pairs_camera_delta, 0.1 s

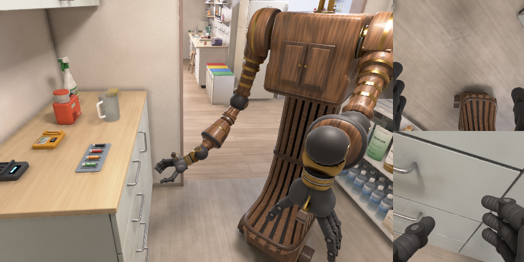R -180 225 1283, -87 49 5, -34 -65 68, 58, tips 0 -38 145, 23 36 147, 0 37 147, -23 36 147. L 245 235 586, -2 89 45, -77 -31 56, 126, tips 0 76 145, 23 -74 147, 0 -74 147, -23 -74 147. Camera 922, 2 -89 -46

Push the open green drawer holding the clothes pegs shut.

R: position x=+4 y=-1 z=+0 rotation rx=-0.1 ry=-0.1 rz=+0.1 grip=+2 thumb thumb_x=+0 thumb_y=+0 thumb_z=+0 index index_x=+0 index_y=+1 index_z=+0 middle middle_x=+0 middle_y=+1 middle_z=+0 ring ring_x=+0 ring_y=+1 ring_z=+0 | L: position x=+0 y=+0 z=+0 thumb thumb_x=+0 thumb_y=+0 thumb_z=+0
